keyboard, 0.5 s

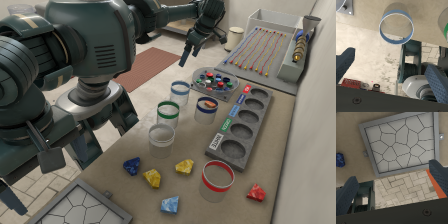R -177 329 198, 0 100 0, -52 0 -85, 110. L 111 356 779, -25 95 15, -52 0 -85, 110. Base. Camera 585, 5 64 77, 100 -7 0

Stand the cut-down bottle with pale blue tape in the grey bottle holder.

L> a4 f64 s2 i1 x8
